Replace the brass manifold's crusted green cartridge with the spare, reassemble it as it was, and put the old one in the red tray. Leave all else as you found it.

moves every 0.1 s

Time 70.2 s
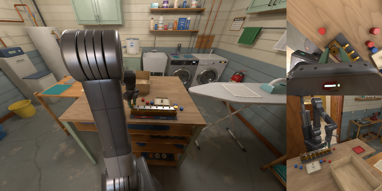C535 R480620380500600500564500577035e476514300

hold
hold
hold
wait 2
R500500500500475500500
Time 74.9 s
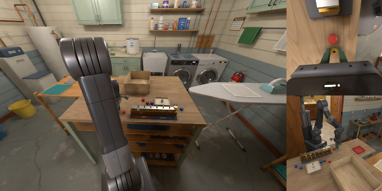C535 R452637381500600499495499400027e465518313

R501503499
hold
hold
hold
hold
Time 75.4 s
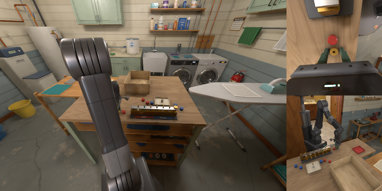C535 R452638381500600500495500400039e465518313

R500483500
R500465500500504500500
R500456499500523500500
R502456499500543500500
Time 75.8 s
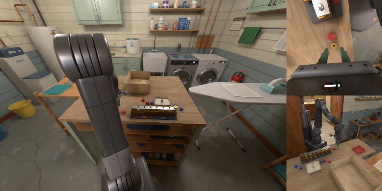C535 R452623381500600500471500404039e468515306

R511459499500552500500
R522466499500554500500
R534480498500554500500
R542492497500554500500
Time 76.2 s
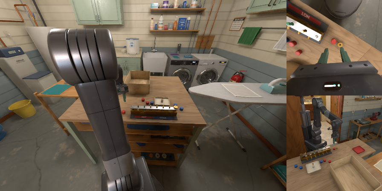C535 R463611381500600500410500457039e473513298

R546498497500554500500
R546500498500554500500
R546500498500554499500
R546500497500553499500
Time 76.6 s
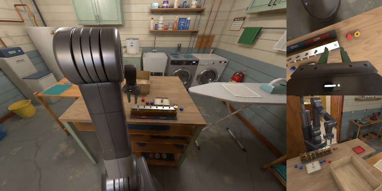C535 R484611380500600500407500538039e477513296

R545500497500553500500
R545500498500554500500
R546499498500554499500
R546499497500554499500
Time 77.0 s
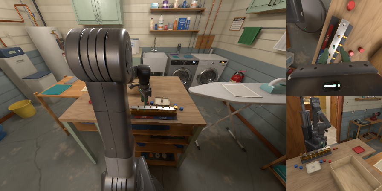C535 R504611379500600500465500594039e481513298

R545499497500554499500
R545500498500553499500
R545500498500553499500
R546499498500554500500
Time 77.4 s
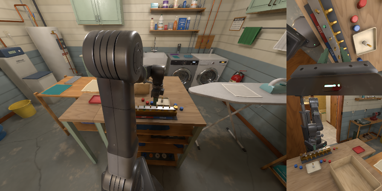C535 R525611378500600500546500589039e486514302

R545500497500554500500
R545500497500553499500
R545499497500553499500
R545500498500554499500
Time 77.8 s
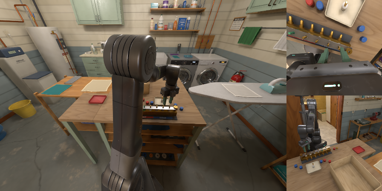C535 R543611377500600500593500536039e493516308

R544504498500554499500
R539507498500550499500
R523505498500531500500
hold
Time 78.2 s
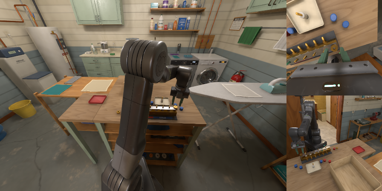C535 R559613376499600500595501468039e500519313

R499499499500501499500
hold
hold
R499509499
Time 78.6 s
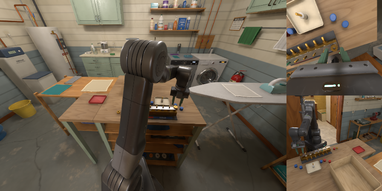C535 R559614376500600500595500468039e501519313

R499518499
R499517500
R499511499
hold
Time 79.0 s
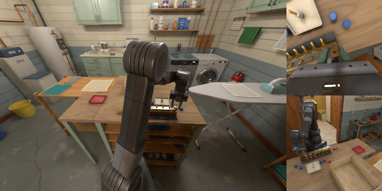C535 R559620376500600500595500468039e502520315

R499501499
R499500500500500500461
hold
hold
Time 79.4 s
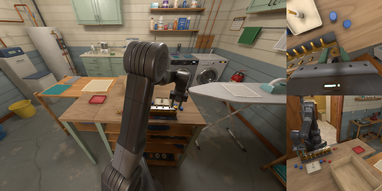C535 R559621376500600500595500468038e502520316

hold
hold
R499499499
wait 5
R498498499
hold
hold
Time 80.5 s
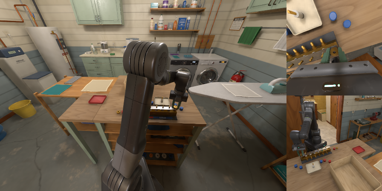C535 R558621376500600500595500468026e502520315

R498498498500475500500
R498498498500450500500
R499498499500441500500
R499498499500441500500
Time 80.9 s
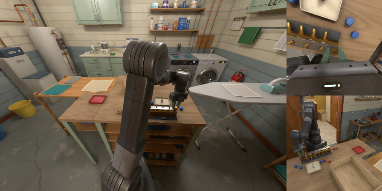C535 R558621376500600500593500538025e502520315

R499498499500441500500
R499498499500441500500
R499498499500442500500
R499497499500442500500
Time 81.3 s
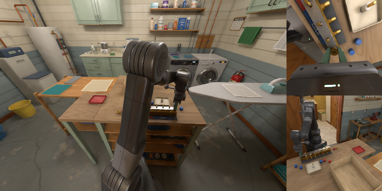C535 R558621376500600500529500596025e502520315

R499497499500442500500
R499497500499442500500
R499497500499441500500
R499497500500441500500
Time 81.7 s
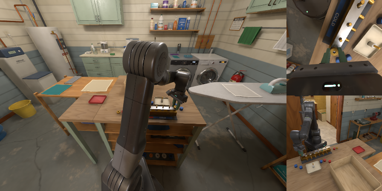C535 R558620376500600500443500582025e502520315

R499497500500442500500
R499497500500442500500
R499497500500441500500
R499496500500441500500
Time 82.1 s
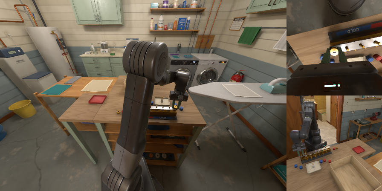C535 R558620376500600500400500506025e501520315

R499496500500442500500
R499496500500442500500
R499496500500441500500
R498496500500441500500
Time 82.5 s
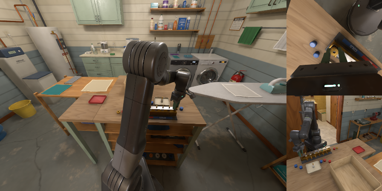C535 R558620376500600500425500434025e501520315

R498496500500442500500
R498496500500442500500
R498496500500441500500
R498495500500441500500
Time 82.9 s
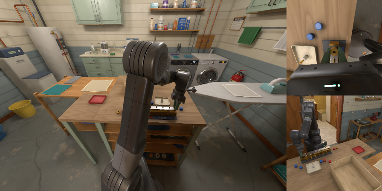C535 R558620376500600500505500400025e501520315

R498495500500442500500
R498495499500446500500
R498495499500466500500
R498495499500488500500
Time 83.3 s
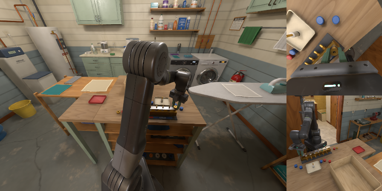C535 R558620376500600500570500429025e501520315

hold
hold
R499499499500500500500
hold
hold
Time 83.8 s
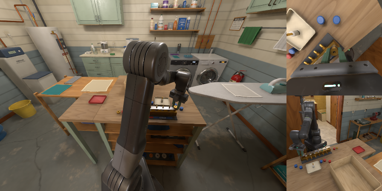C535 R559620376500600500572500431025e502520315

hold
R499499499500500500500
hold
hold
hold
R499499499500500500510
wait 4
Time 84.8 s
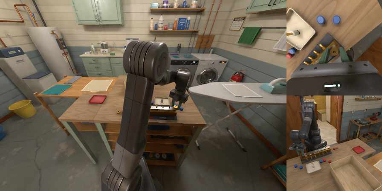C535 R559620376500600500572500431035e502520315

R499499499500516500500
R499499499500539500500
R499499500499553500500
R499499500499557500500
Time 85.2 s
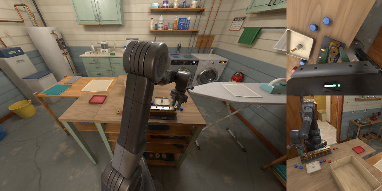C535 R559620376500600500530500405035e502520315

R499499499500558499500
R499499499500558499500
R499499499500558500500
R499500500500558500500
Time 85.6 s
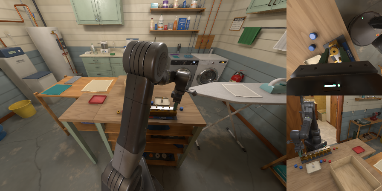C535 R558620376500600500445500417035e502520315

R499500499500559500500
R499499499500559500500
R500499499500558500500
R500499500500558500500
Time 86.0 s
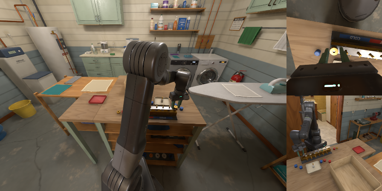C535 R558620376500600500400500491035e502520315

R499499500500558500500
R499499499500558499500
R499500499500558499500
R499500499500559500500
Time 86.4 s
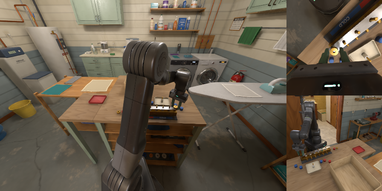C535 R558620376501600500431501572035e502520315

R499499499500559500500
R500499499500558500500
R499499500501558500500
R499500500500558500500
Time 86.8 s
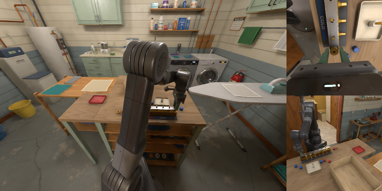C535 R559620376500600500502500600035e502520315

R499499499500558500500
R500499499500559499500
R499499499500545499465
R499500500500521500500
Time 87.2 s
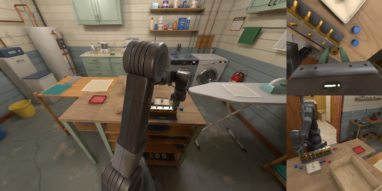C535 R558620376500600500581500558035e502520315

hold
hold
R499499499
hold
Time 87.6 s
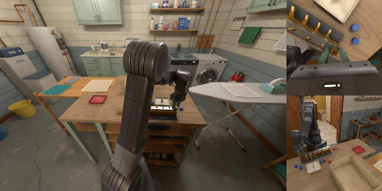C535 R558620376500600500584500554035e502520315

hold
hold
hold
hold
R499499499500487500500
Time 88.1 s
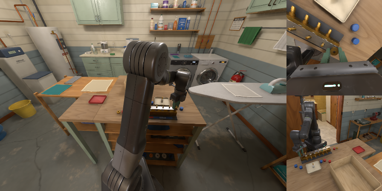C535 R558620376500600500582500557026e502520315

R499499499500463500500
R499499499500447500500
R499499499500442500500
R499498499500442500500
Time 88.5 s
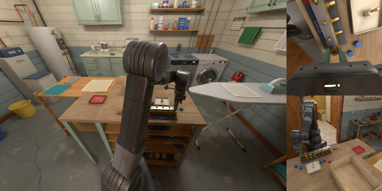C535 R558620376500600500528500596026e502520315

R499498499500442500500
R500498500500441501500
R500498500500441501500
R500498500500442500500
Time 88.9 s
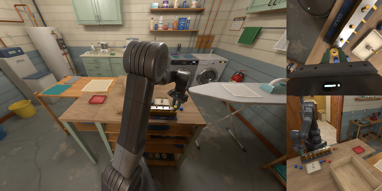C535 R558620376500600500434500575026e502520315

R499498500501442500500
R499498500501441500500
R499497500501441500500
R499497500500442500500
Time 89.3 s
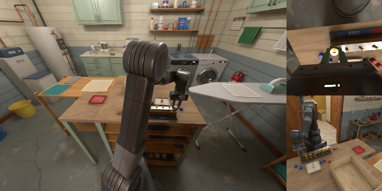C535 R558620376500600500400500495026e502520315

R499497500500442500500
R499497500501442500500
R499497500501442500500
R498497500500441500500
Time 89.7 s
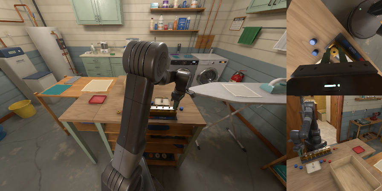C535 R559620376500600500432500426026e501520315

R498497500500441500500
R498496500500442501500
R498496500500442501500
R499496500500441500500
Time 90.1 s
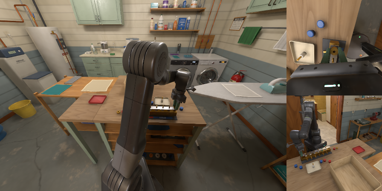C535 R558620376500600500527500404025e501520315

R499496500500441500500
R499496500500455500500
R499496500500479500500
hold
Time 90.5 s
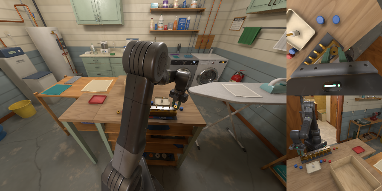C535 R558620376500600500571499430025e501520315

hold
R499499499500500500500
hold
hold
hold
R499499499500500500510
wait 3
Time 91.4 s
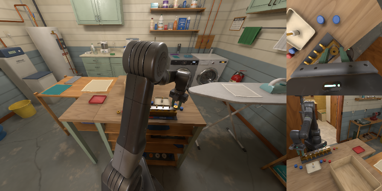C535 R558620376500600500572500430035e502520315

R499499500500502500500
R499500500500521500500
R499500500500544500500
R499500499500555500500
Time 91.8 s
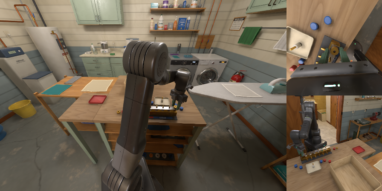C535 R558620376500600500535500406035e502520315

R500500499500558500500
R500499499500559499500
R499499500500558499500
R498499500500558500500
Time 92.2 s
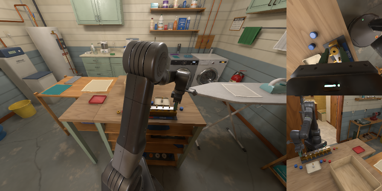C535 R558620376500600500449500414035e502520315

R499499499500559500500
R500499499500559500500
R500499499500558500500
R499500499500558500500
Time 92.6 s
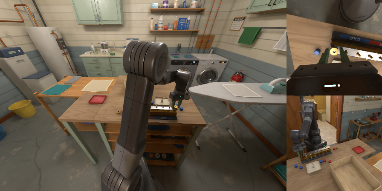C535 R559620376500600500401500487035e502520315

R499500499500558499500
R499499500500558499500
R499499500500558500500
R499499499500558500500
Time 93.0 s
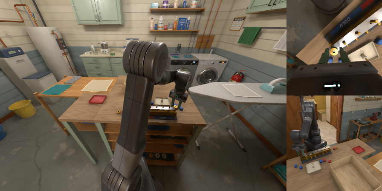C535 R558620376500600500428500569035e502520315

R500500499500559500500
R499499499501559500500
R499499499500558500500
R499499499500558500500
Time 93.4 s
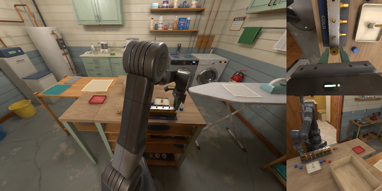C535 R558620376500600500509500600035e502520315

R500500500500558500500
R499499500500558500500
R499499499500557499465
R499499499500539499500
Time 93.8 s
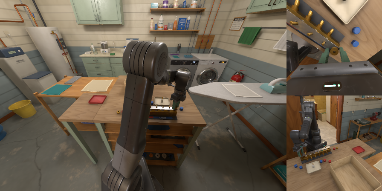C535 R558620376500600500581500559035e502520315

R499500499500515500500
hold
hold
R499499499
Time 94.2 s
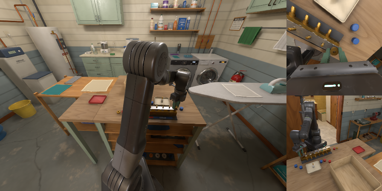C535 R558620376500600500584500554026e502520315

R499499499500498500500
R499499499500480500500
R499499499500456500500
R499498499500444500500
